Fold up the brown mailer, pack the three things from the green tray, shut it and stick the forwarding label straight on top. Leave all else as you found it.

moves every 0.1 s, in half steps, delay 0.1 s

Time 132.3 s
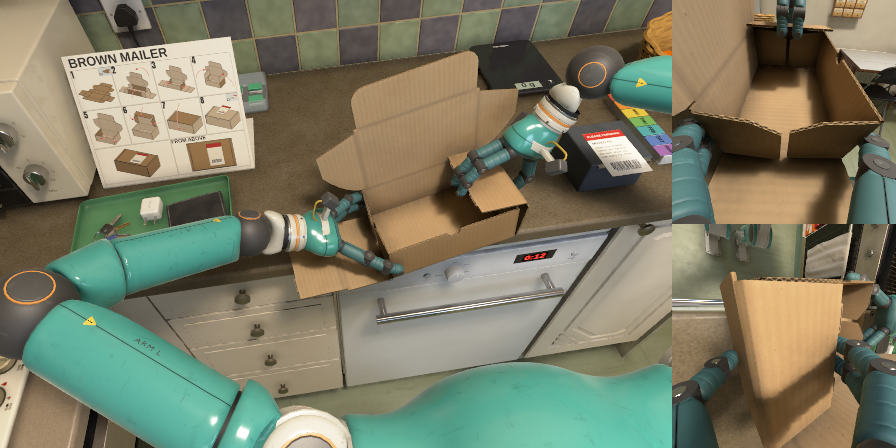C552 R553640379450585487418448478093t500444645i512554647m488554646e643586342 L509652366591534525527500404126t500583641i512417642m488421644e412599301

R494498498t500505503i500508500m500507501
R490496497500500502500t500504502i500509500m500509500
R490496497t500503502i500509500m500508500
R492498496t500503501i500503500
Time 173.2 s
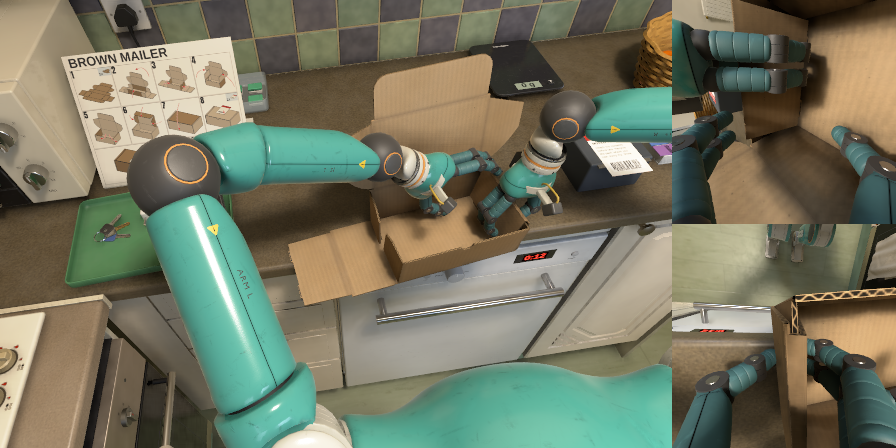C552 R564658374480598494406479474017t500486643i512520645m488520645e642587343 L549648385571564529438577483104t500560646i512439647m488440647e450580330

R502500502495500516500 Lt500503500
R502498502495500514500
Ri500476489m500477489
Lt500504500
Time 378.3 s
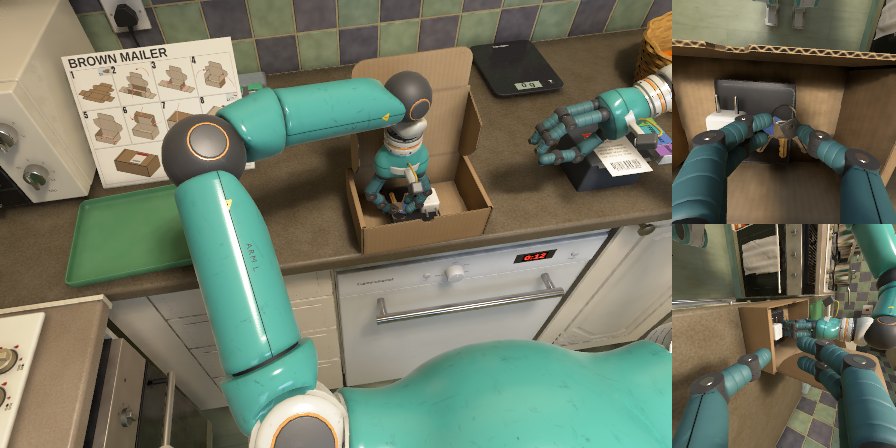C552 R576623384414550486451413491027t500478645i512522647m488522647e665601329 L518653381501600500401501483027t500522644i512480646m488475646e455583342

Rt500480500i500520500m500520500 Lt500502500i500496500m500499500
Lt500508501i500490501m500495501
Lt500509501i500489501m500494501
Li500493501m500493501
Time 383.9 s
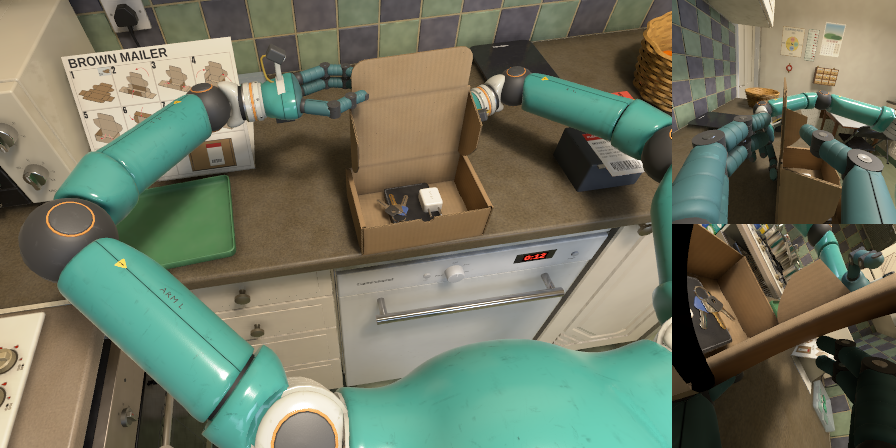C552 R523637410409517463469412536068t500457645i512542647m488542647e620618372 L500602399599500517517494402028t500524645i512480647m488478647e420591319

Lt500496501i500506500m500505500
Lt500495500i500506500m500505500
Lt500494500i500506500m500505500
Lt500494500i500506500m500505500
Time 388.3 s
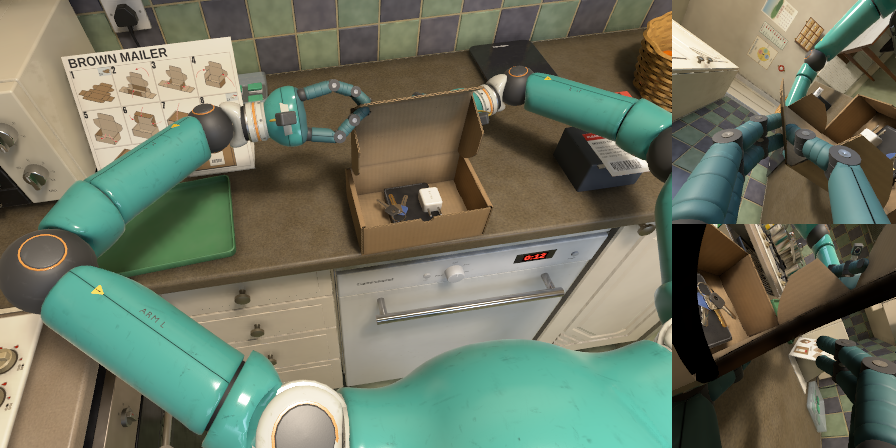C552 R523636409409518464471409529068t500457645i512542647m488542647e621618371 L501605390599500517508587452000t500508645i512493647m488495645e413598312

R500498498506498502500 L502518492537500508500
R500498500506498502500 L502516492537500508500
R500500500506498502500 L502516492537500508500
R500500498506498502500 L500518492537500508500
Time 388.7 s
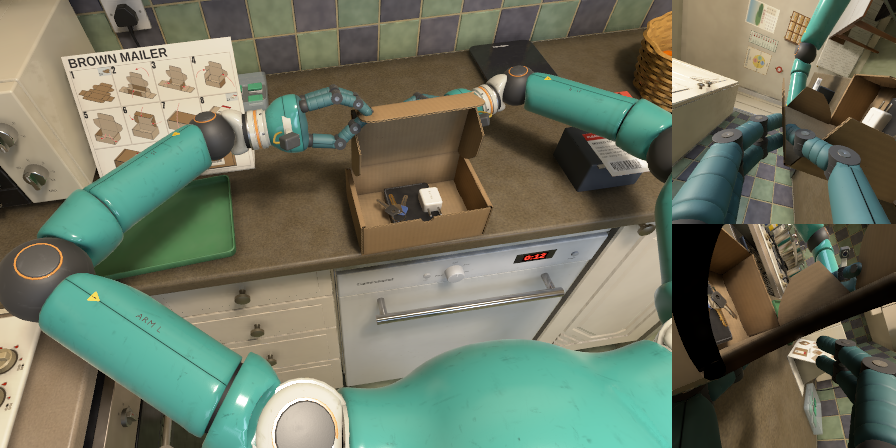C552 R523636409409518463471407525068t500457645i512542647m488542647e621618371 L502607387599499517504597478000t500507645i512493647m488494645e412600311

R500500498506498502500 L502518494539500508500
R500500500506498502500 L502518494539500508500
R500500500504498502500 L500516492537500508500t500474483i500529483m500519490
R500500500504498502500 L502518492537498508500e496504492
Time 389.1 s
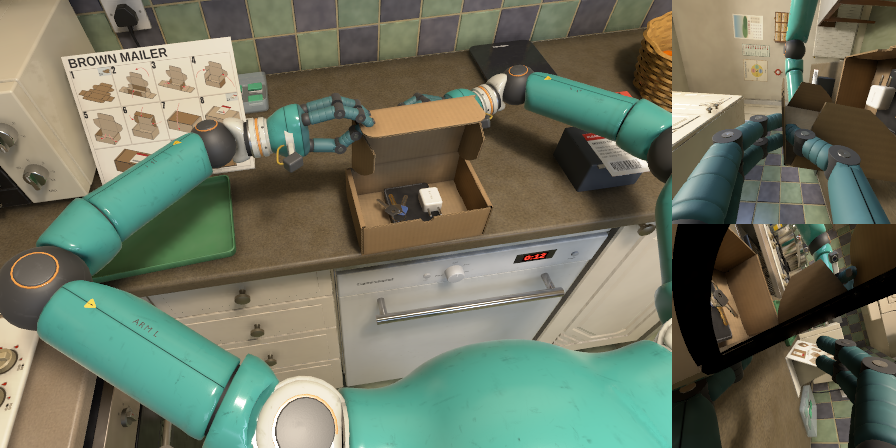C552 R523636408409519462472406520068t500457645i512542647m488542647e621618371 L502609385599500516499600506000t500507645i512493647m488494645e410602310

R500500498508498502500 L502518492537498508500e496504492
R500498496510496501500 L502518492537500508500e496506494
R502498498510496503500 L501518490537500508500
R500502498510496503500 L501520490537500508500
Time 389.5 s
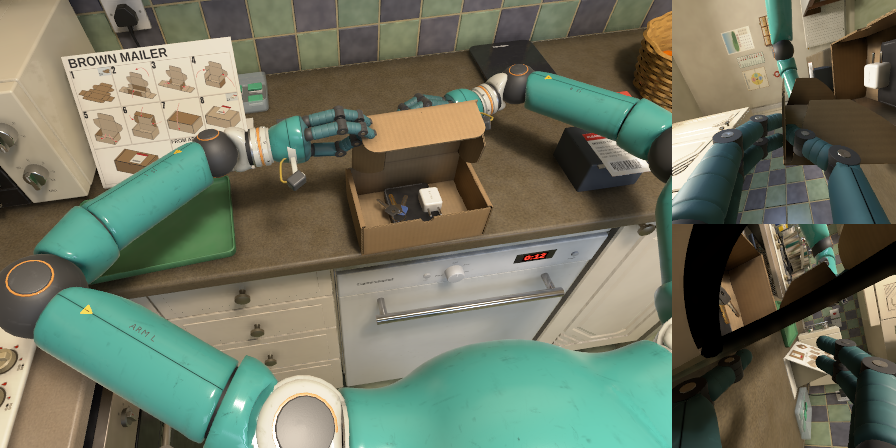C552 R523635408410520461473405514068t500457645i512542647m488542647e622618371 L503612383599500517495594534000t500507645i512493647m488494645e409603308

R500502496512496503500 L501520488537500508500
R500500494514494503500 L501520488537500508500
R502498496512496503500 L501522490539498508500
R500498498512496503500 L499520490539498508500t500474484i500530483m500517491
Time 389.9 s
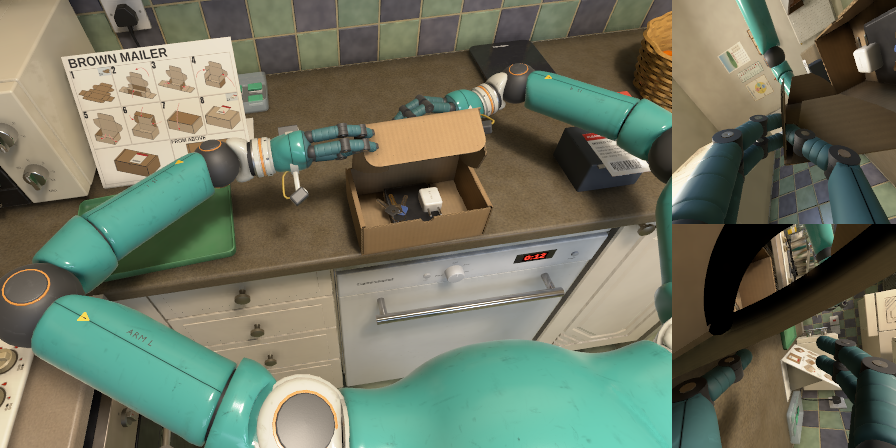C552 R523636406411521460476403503068t500457645i512542647m488542647e622618371 L503615379599500516491581558000t500507645i512493647m488495645e408606306

R500500496512494503500 L499520490537498508500
R500500494512494503500 L501520490537498508500
R502500494514496505500 L502522492539498508500
R502502494514496507500t500499500 L500522492539498508500
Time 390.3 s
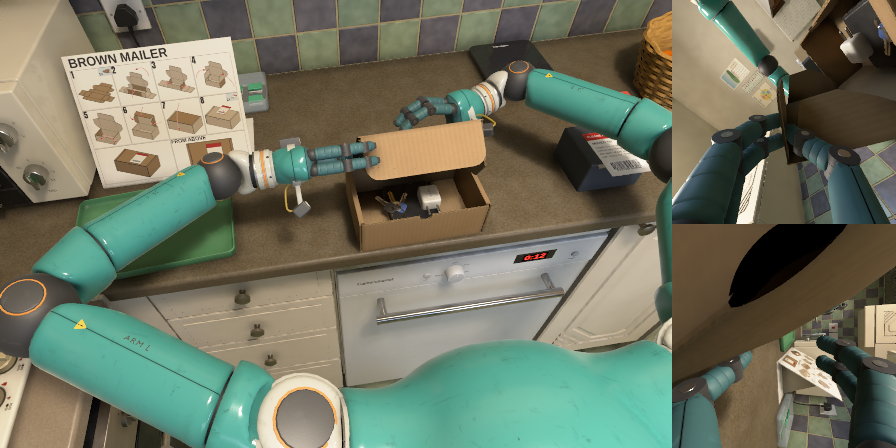C552 R523635406411523459478403493068t500457645i512542647m488542647e623618371 L504618376599499516488561578000t500507645i512492647m488496645e406608304

R502502494514494507500 L500524492539498508500
R502502492514494507500 L500524494539498508500i500532482m500515493
R502502492516494507500 L500524494539496508500e498504494
R502504492516494505500 L500524494539496508500i500531483m500514493e498504494
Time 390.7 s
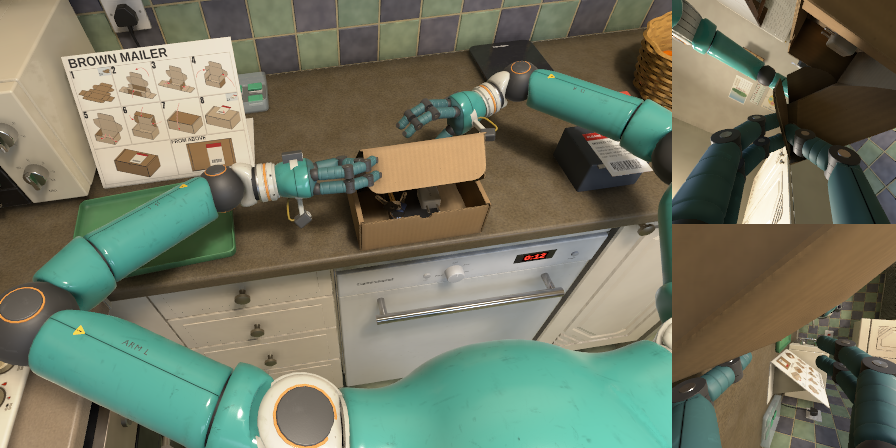C552 R524635404412523459484403479068t500457645i512542647m488542647e624619371 L504622373599499515486536592000t500507645i512491648m488497645e406609303

R502504492514496505500 L501522490539498508500i500532481m500515491e496508492
R504504492514496507500 L501522488539498508500e496510492
R504502492516494507500 L503522488538498506500e496506492
R504502492518494507500 L501522490536500506500e496506494
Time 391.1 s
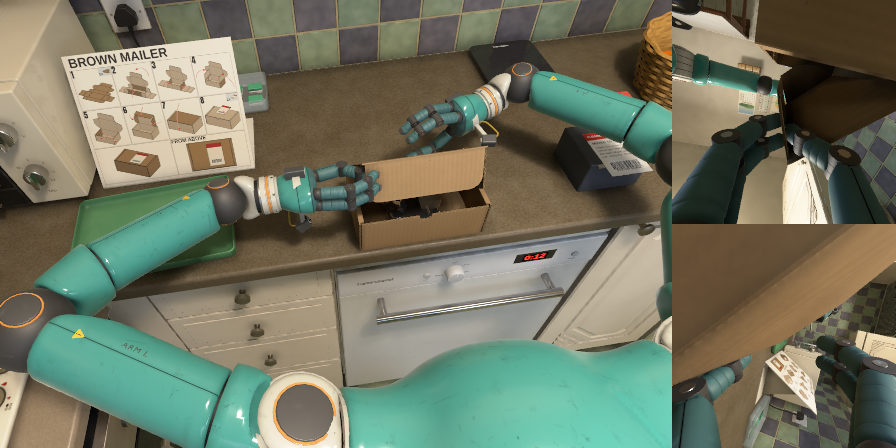C552 R525636403412524459490406467068t500457645i512542647m488542647e625619370 L505627371599500517483508598000t500508645i512492647m488496645e405611301

R504504494518494505500 L501522490534500506500
R504502494520494505500 L501520490530500506500
R502504492520494507500 L502518492524500505500
R502504492522494507500 L502516494516498503500
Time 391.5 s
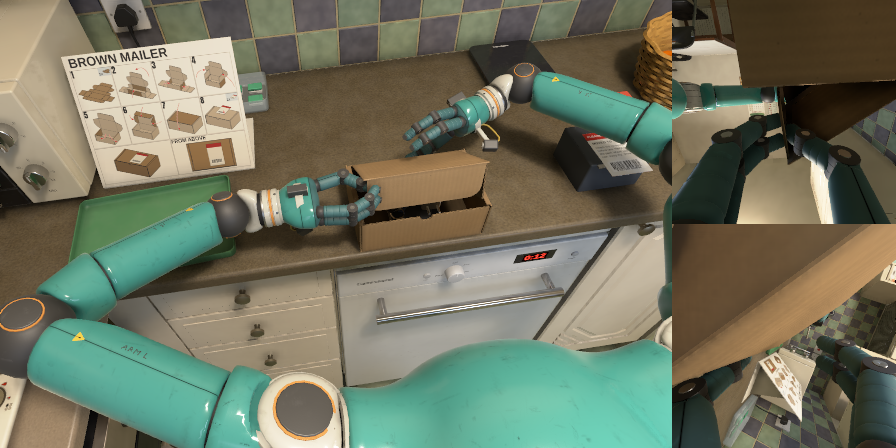C552 R525636401413527458496412452069t500456645i512542647m488542647e627620370 L505632368599500516484484597000t500508645i512492647m488496645e404613301

R502504492524496505500 L502516492
R502504492526500502500e517486491 L501516490502500500500
R501506490532502502500t500501500e525484486 L501520490498500498500
R501506488532502502500e523488489 L501520490494500498500
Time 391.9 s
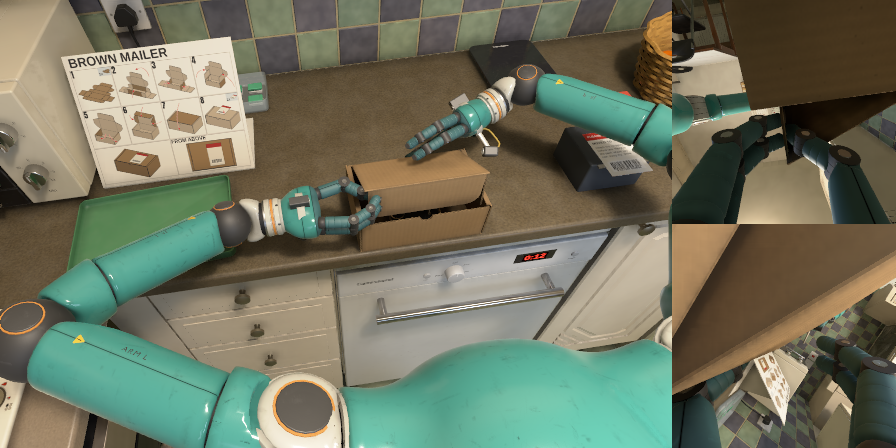C552 R526637399413532463500423436069t500456645i512542647m488542647e631618368 L505635367599500517483480597000t500508645i512492647m488496645e404614300

R502506492520500501500 L502514492
hold
R500500500 L500500500500500500500
hold
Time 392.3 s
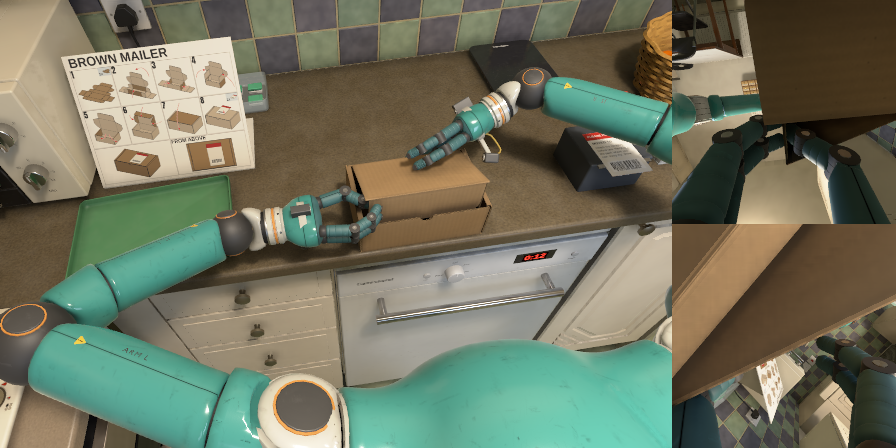C552 R526639398413536467500432426068t500457645i512542647m488542647e633617367 L505638366599500517483483597000t500508645i512493647m488495645e404615300

hold
R500500500502500500500 L500500498t500479489i500524487m500511495
R500502498 Lt500493497i500509497m500504499
R500502498504500502500 L502500496t500501500i500499500m500499500
L502500496t500502500i500498500m500498500
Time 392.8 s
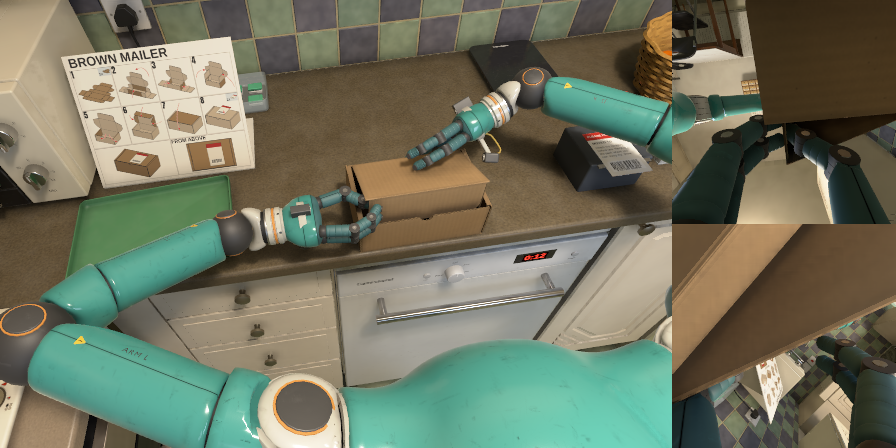C552 R526639398413536468500433426068t500457645i512542647m488542647e633617366 L505638365599500517483483597000t500509646i512492648m488495646e403615300

R500500498504502500500 L502500496t500502499i500498499m500496500
L496500496t500503499i500498499m500495500
R500500498502500500500 L474498494t500507500i500493499m500492501
L451494491t500508500i500494499m500493501
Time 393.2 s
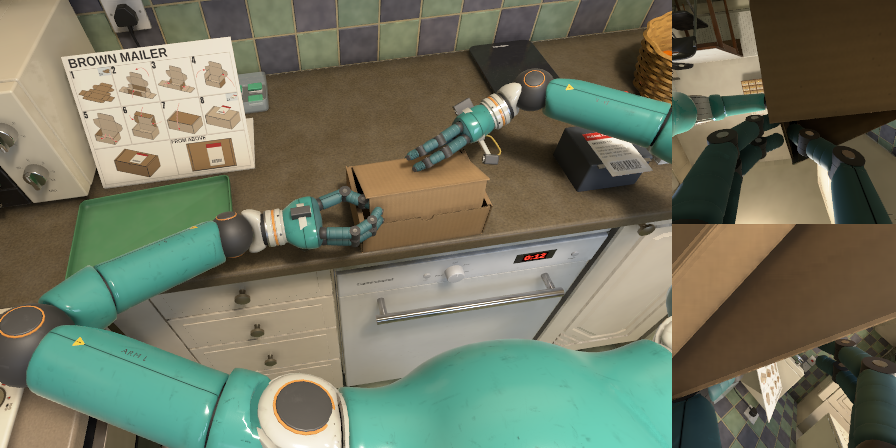C552 R526639398412537469500435424068t500457645i512542647m488542647e634617366 L505638364599500517483483597006t500513645i512488647m488491645e403614297

R500502500 L439486492i500497499
L435476492t500501500m500497500
R500504498508500502500 L430460494
R502506494516500503500 L432450494t500498500m500499500
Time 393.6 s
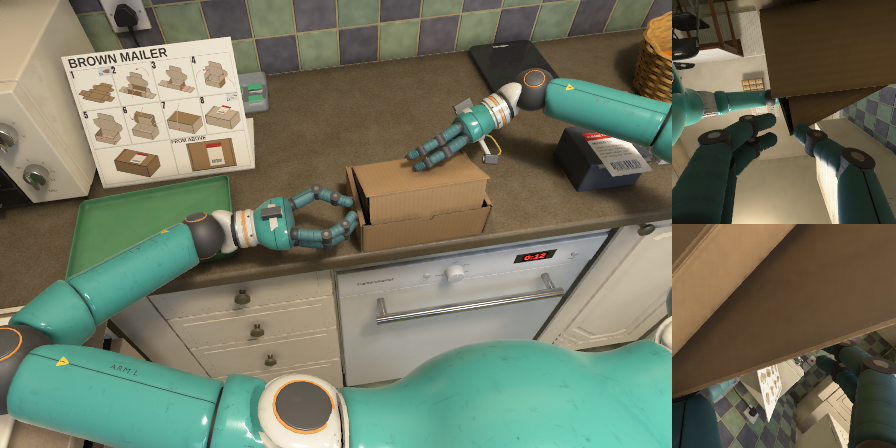C552 R526639398412537470500436423069t500457645i512543647m488542647e634617366 L491633362599500517483483597017t500519645i512484646m488485646e402610287

R502508492520502503500i500499499 L458468497
R500508492522502503500 L486488499
R500508494526500502500
R500510492528500502500i500499500
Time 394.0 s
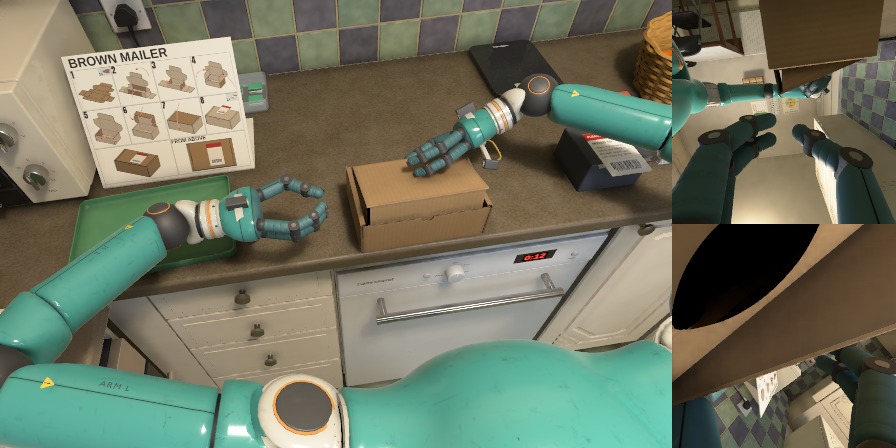C552 R526640397411539476500448414069t500457645i512543646m488542647e637616364 L483627362599500517483483597016t500517645i512484646m488485646e402608284

R500512492530502502500
R500510492528502504500i500499501
R500508494520502503500
R502502498512502501500
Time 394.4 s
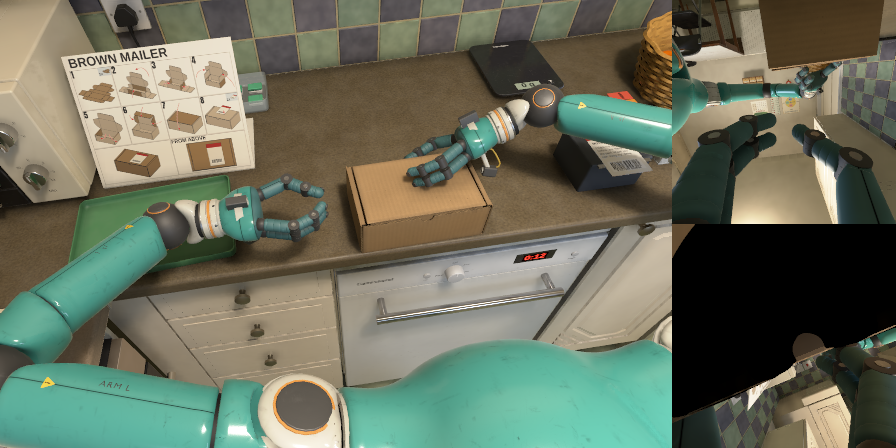C552 R526642395410540486500467406068t500457645i512542646m488542647e641617362 L483627362599500517483483597016t500517645i512484646m488485646e402608284

R504488504
R511476509500500500500
R515460513496500500500
R515456513i500501500
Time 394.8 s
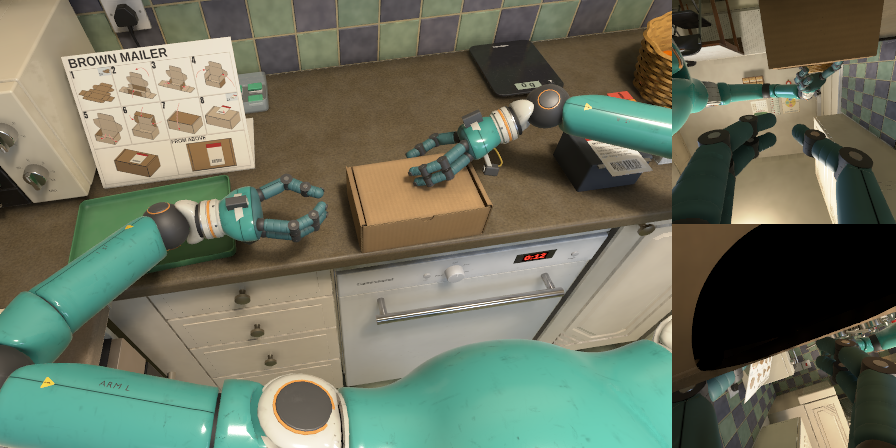C552 R528639397409541487500470405068t500457645i512542647m488542647e642615361 L483628362599500517483483597016t500517645i512484646m488485646e402608284

R510472507
R504492502
hold
hold
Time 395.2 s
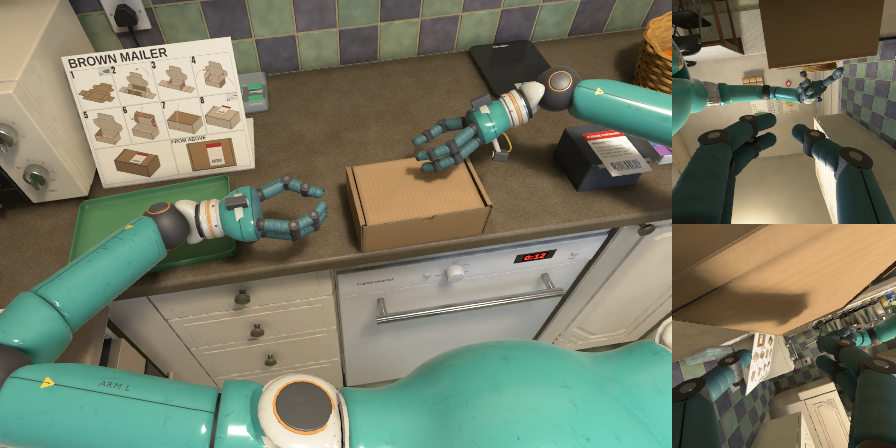C552 R529634398409540487500469405068t500457645i512542647m488542647e642613360 L483628362599500517483483597016t500517645i512484646m488485646e402608284

B499500499
B495504489
B488511473
B481518456
B476522447
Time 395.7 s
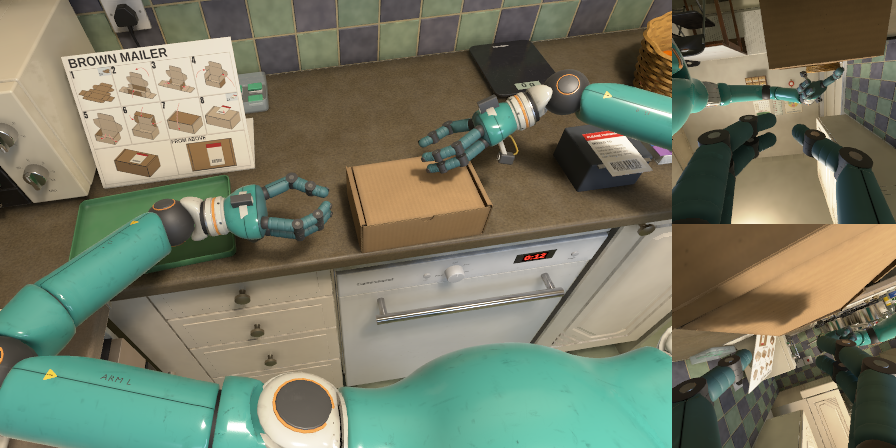C552 R535634395409540492495469405068t500457645i512542647m488542647e646613347 L486628361599500511489483598016t500517645i512484646m488485646e400608289

B475523445
B479519452
B486513467
B494506485
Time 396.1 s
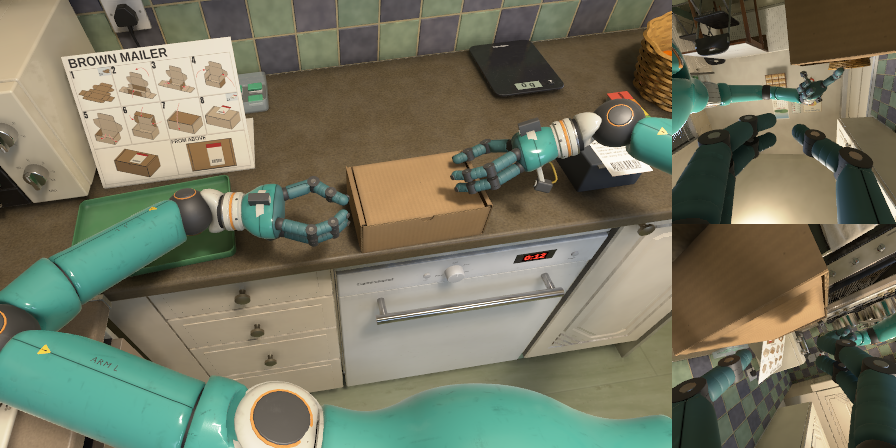C552 R546633383409540507480469407068t500457645i512542647m488542647e649613321 L493627357600500496504482598016t500517645i512484646m488485646e398608299

hold
hold
hold
hold
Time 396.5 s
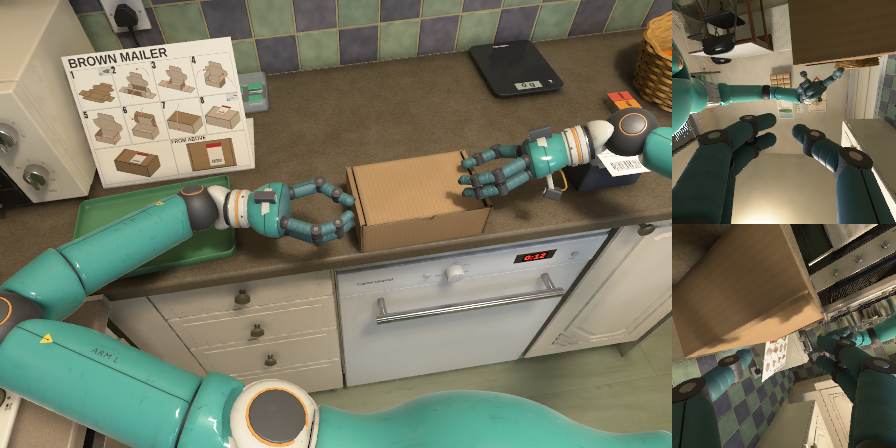C552 R548634383409540508479469407068t500457645i512542647m488542647e649613321 L494628357600500494505483598016t500517645i512484646m488485646e398608299

hold
hold
hold
R534476492488508505500t500508500i500493500m500492500
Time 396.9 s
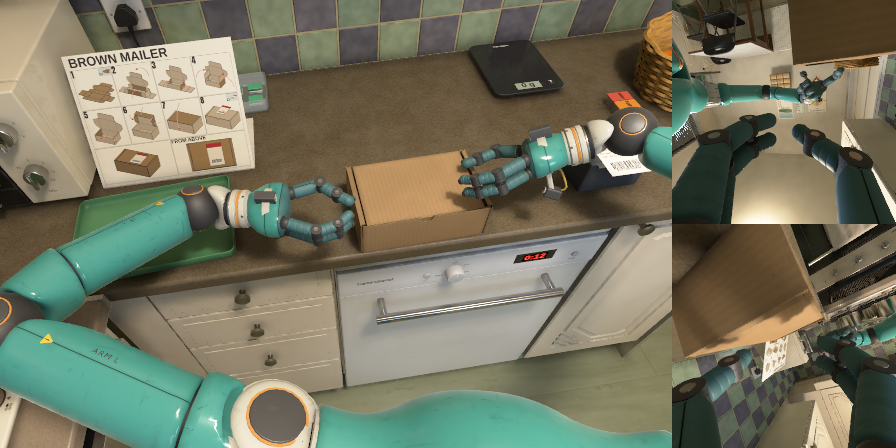C552 R547634382409540508479469407068t500457645i512542647m488542647e649613320 L494628357600500495505483598016t500517645i512484646m488485646e398608299

R565452482477518509500t500512500i500488500m500488500
R581450481473520512500t500512500i500488500m500488500
R583464489471520512500t500512500i500488500m500488500
R588482499471520512500t500512500i500488500m500488500
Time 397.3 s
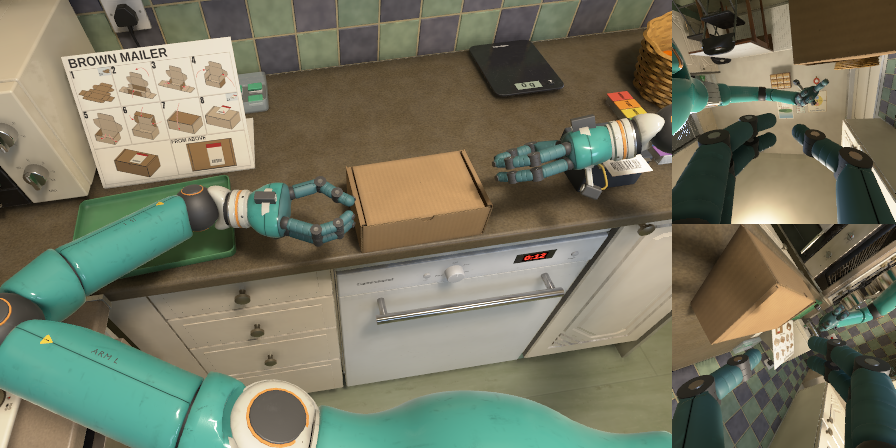C552 R564624379407535514469449420043t500470646i512530647m488529647e658610308 L494627357600500495505483598016t500517645i512484646m488485646e398608299

R592496505471518512500t500504499i500497499m500497499
R595504508473518512500t500513496i500489497m500489497
R597506508473520512500t500502500i500498500m500498500
R597506510471520512500t500512497i500490498m500490498
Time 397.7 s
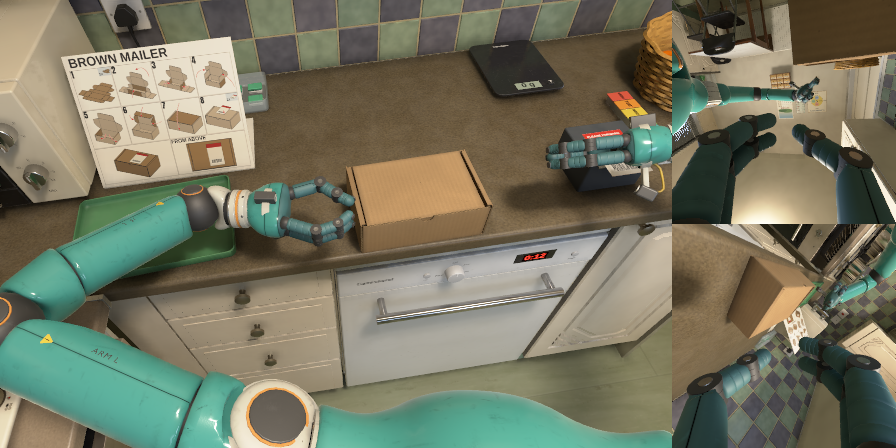C552 R585624381407530521464431438021t500482643i512520645m488520645e663610297 L494628357600500495505483598016t500517645i512484646m488485646e398608299

R597508510471520512500t500497502i500500501m500500501
R597508510473520512500t500505499i500495499m500495499
R595508510473520510500t500495502i500503501m500503501
R595508510471520510500i500502501m500503501e503494486
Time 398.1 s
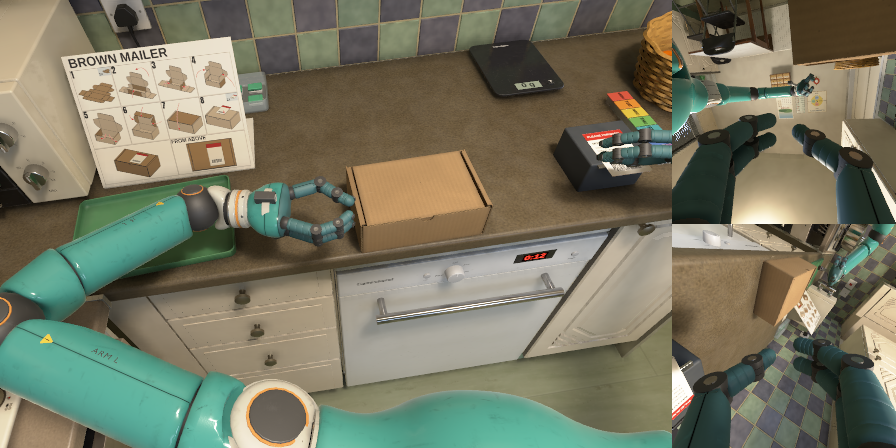C552 R607625383408527529463416460016t500484644i512517645m488517645e665611291 L494628357600500495505483598016t500517645i512484646m488485646e398608299

R597506510471520512500
R595504510473518512500
R593512511473520512500
R573524510473520512500t500499500
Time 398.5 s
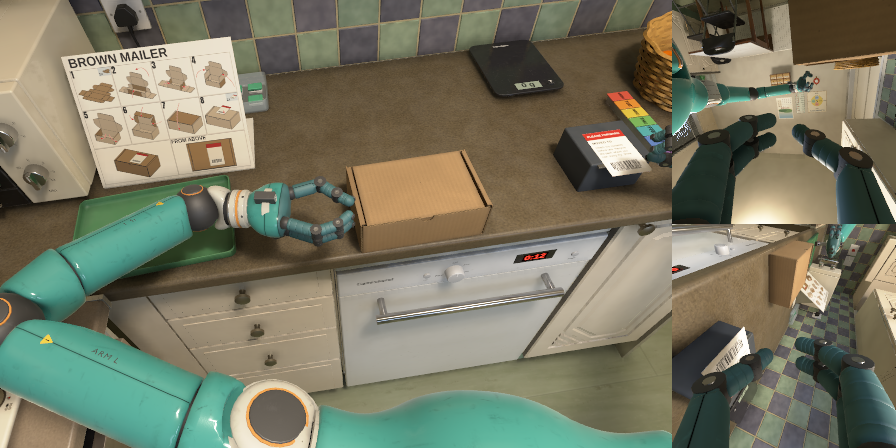C552 R628627385411526537467407485023t500480645i512519646m488520646e666611290 L494627357600500495505483598016t500517645i512484646m488485646e398608299

R549542509471520510500
R517564511471520510500
R492578508475518512500
R490552505484512507500
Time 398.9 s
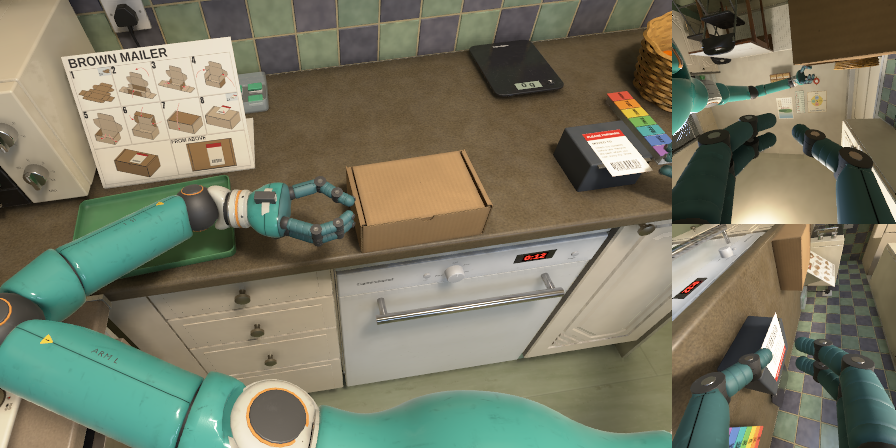C552 R633640388414527544475404510024t500479645i512520646m488520646e666614290 L494628357600500495505483598016t500517645i512484646m488485646e398608299

hold
R500500500
hold
R496500502
R482502507
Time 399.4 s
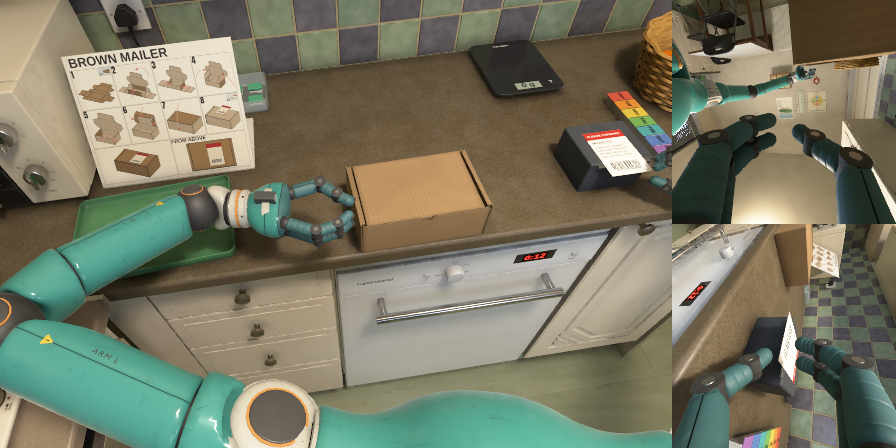C552 R633642388415528545476404513024t500479645i512520646m488520646e666614290 L494628357600500495505483598016t500517645i512484646m488485646e398608299

R467502512
R459502514
R461502514
R477500509
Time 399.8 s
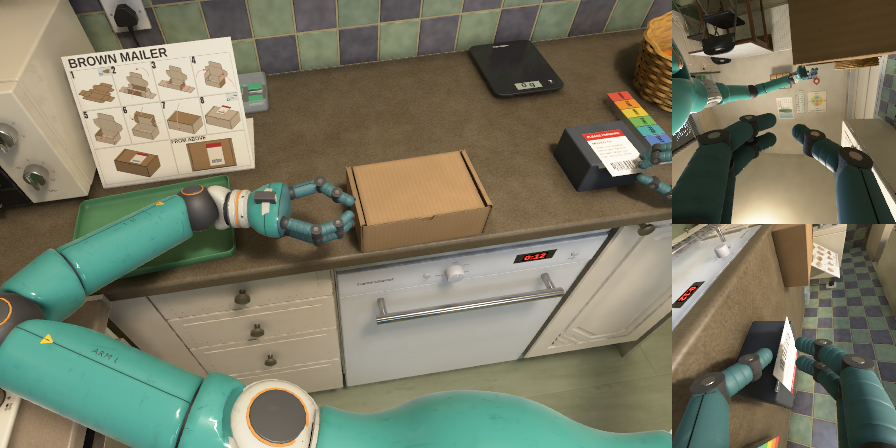C552 R626643391415528545476404513024t500479645i512520646m488520646e666614291 L494628357600500495505483598016t500517645i512484646m488485646e398608299

hold
hold
hold
Rt500504500i500496500m500496500
hold
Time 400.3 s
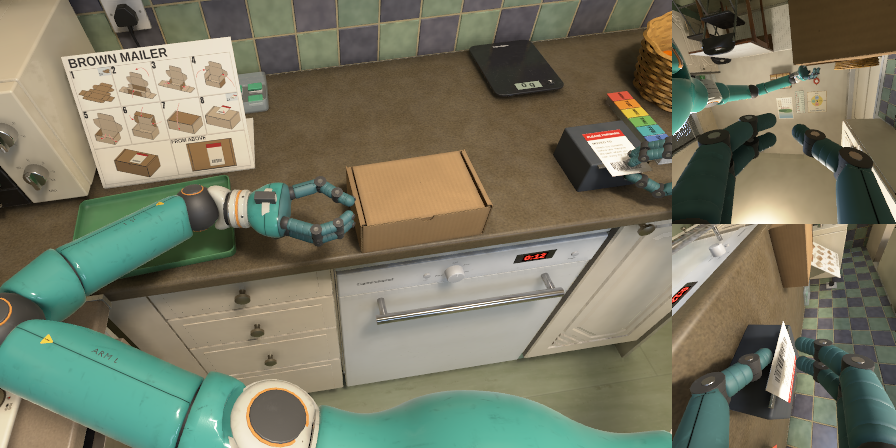C552 R624643391415528545476404513024t500479645i512519646m488520646e666614292 L494628357600500494505483598016t500517645i512484646m488485646e398608299

Rt500504500i500495500m500496500
Rt500504500i500495500m500496500
Rt500504500i500495500m500496500
Rt500504500i500495500m500496500
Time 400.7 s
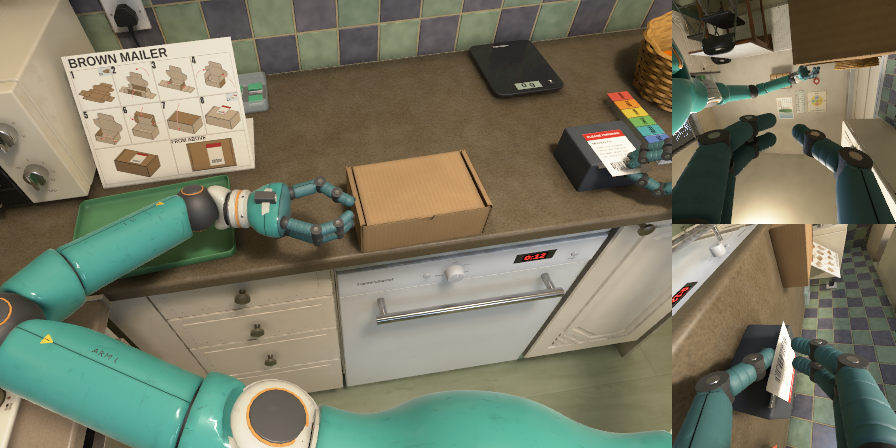C552 R624643391415528545476404513013t500484645i512514646m488515646e666614292 L494628357600500494505483598016t500517645i512484646m488485646e398608299

Rt500504500i500495500m500495500
Rt500504500i500495500m500496500
Rt500504500i500495500m500495500
Rt500504500i500495500m500495500
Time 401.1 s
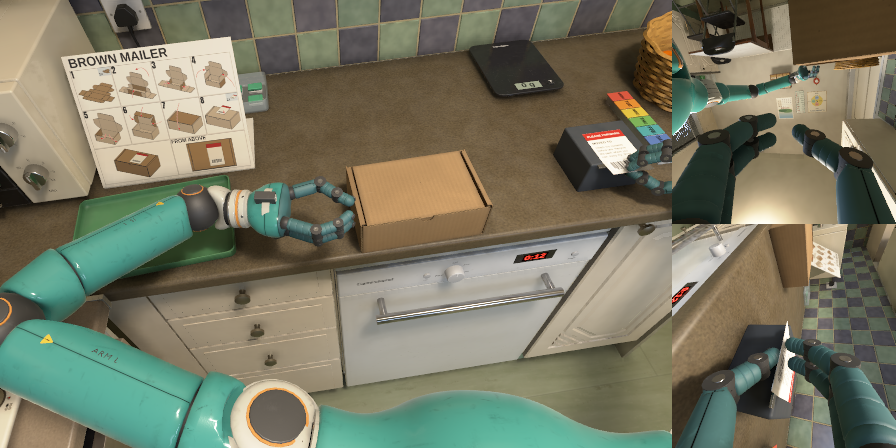C552 R624643391415528545476404513003t500489645i512508647m488510646e666614292 L494628357600500495505483598016t500517645i512484646m488485646e398608299

Rt500505500i500499500m500495500
Rt500505498i500496498m500497499
Rt500516491i500487493m500490494
Rt500524484i500478488m500483490
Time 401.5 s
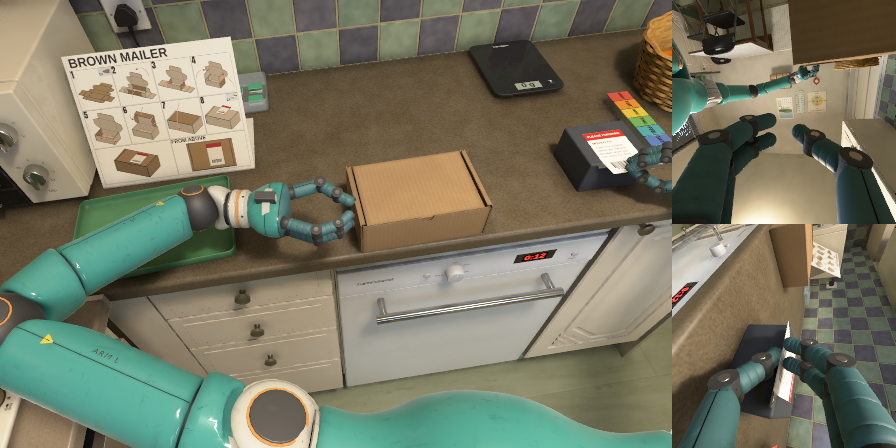C552 R624643391415528545476404513000t500492646i512507647m488505646e666614292 L494628357600500495505483598016t500517645i512484646m488485646e398608299

Rt500526483i500476487m500481489
Rt500526483
hold
hold
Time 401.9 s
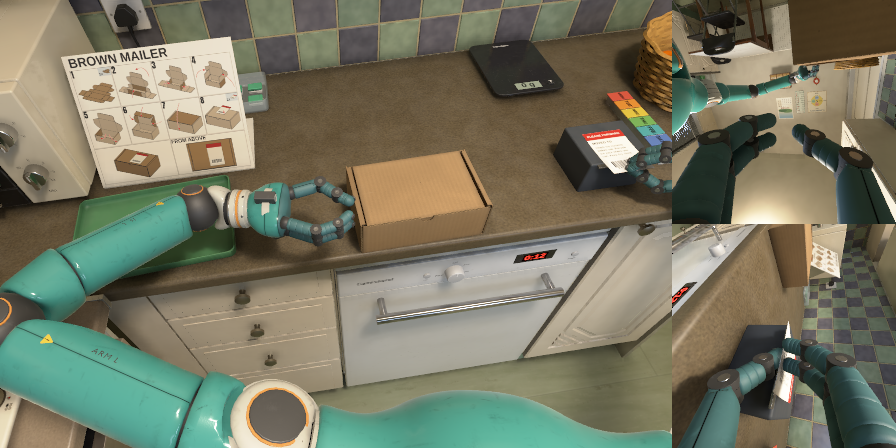C552 R624643391415527545476404513000t500493644i512506646m488504645e666614292 L494628357600500495505483598016t500517645i512484646m488485646e398608299

hold
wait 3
R500496500 L502498504494494504500
R500488500 L507496512485484511500
R500478500 L509496517479478515500
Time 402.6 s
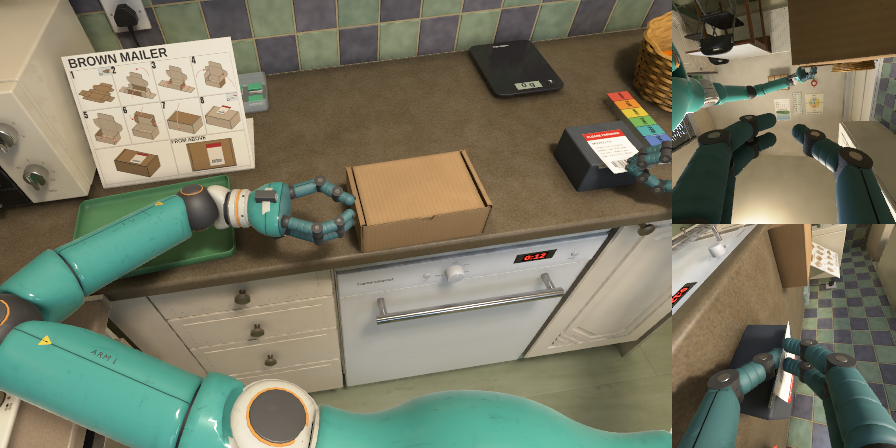C552 R624642392415527545476404513000t500493644i512506646m488504645e666614292 L495627359600504500500488599016t500517645i512484646m488485646e397607297

R500474498 L511496519479476517500
R502466500498500498500 L511494519477476517500
R500454502494498498500 L509496519477476517500
R494448500490500499500 L509496521477476517500
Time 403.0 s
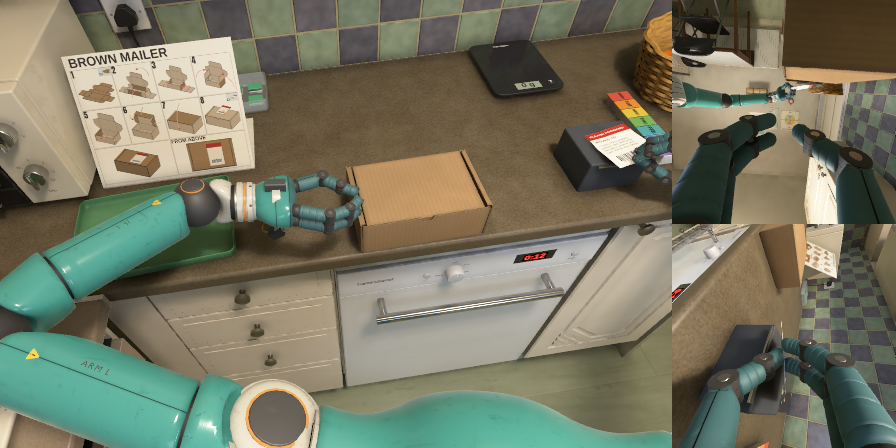C552 R624634391415529544475404515000t500494644i512505646m488505645e665612291 L497627363597518516483504598016t500517645i512484646m488485646e397605294

R484446499490500501500e494478500 L511496521475476518500
R464454496492500502500 L513496519475476518500
R440468494494502502500 L511494521477476517500
R419480491496504504500 L511494521477474517500
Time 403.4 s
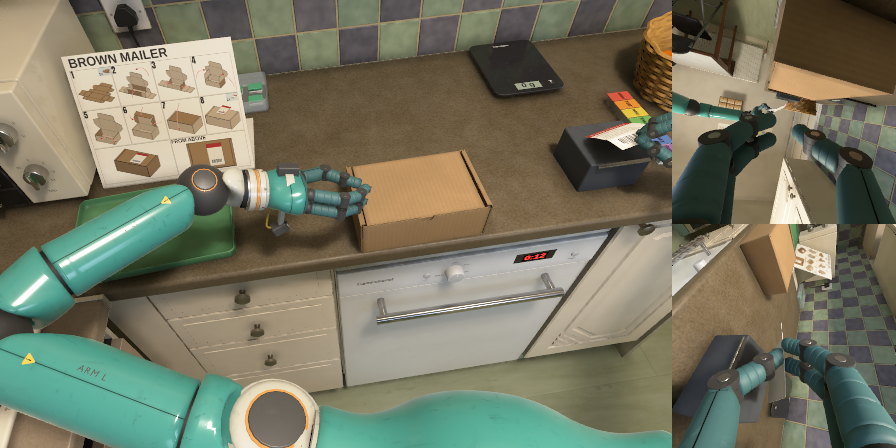C552 R616624391415531542476405521000t500494644i512505646m488505645e665608291 L500626368589535528464518592016t500517645i512484646m488485646e398605296

R405486488498504506500 L511496521475474518500
R399490488500504508500 L511496521475476518500
R397492488500504508500 L511496523475474518500
R397492486498502508500 L511494523477474517500
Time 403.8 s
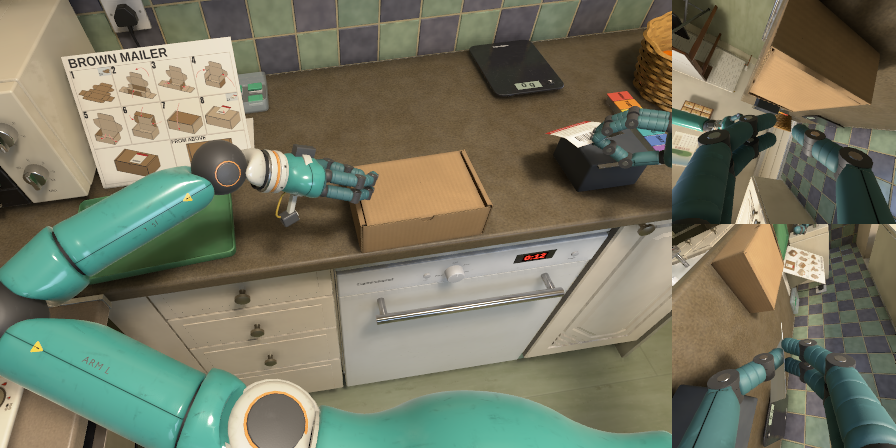C552 R594621388415527545482404523000t500494644i512505646m488505645e665607290 L502626373577552536445527579016t500517645i512484646m488485646e400605304

R397492486498502508500 L511494523477474517500
R399492488498504508500 L511496523475474518500
R399492488498504508500e486484529 L511496523475474518500
R397492486498504506500e480482537 L513496523477474519500
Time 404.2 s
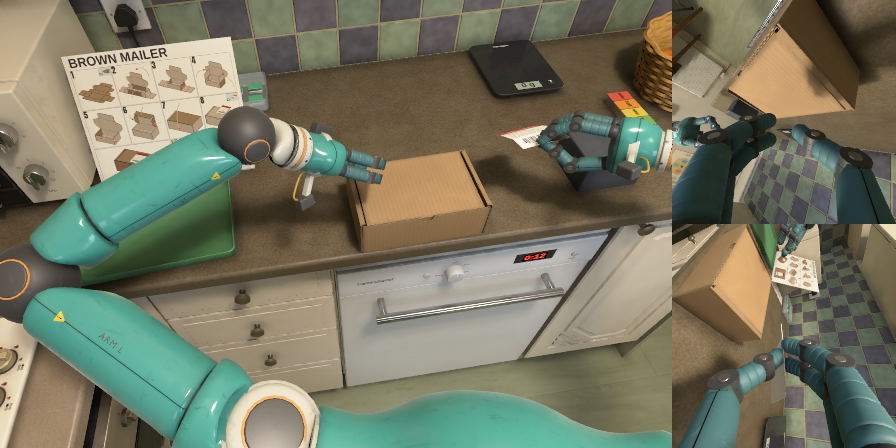C552 R571620385414522547488404524000t500494644i512505646m488505645e662606296 L504625379562568538427532561016t500517645i512484646m488485646e407603317

R397492486500504506500e477484543 L513496521477476517500
R399494488500502508500 L513496521477476517500
R399492488498502508500 L513496523477476517500
R403496488498504506500 L513498523477476517500e557474545
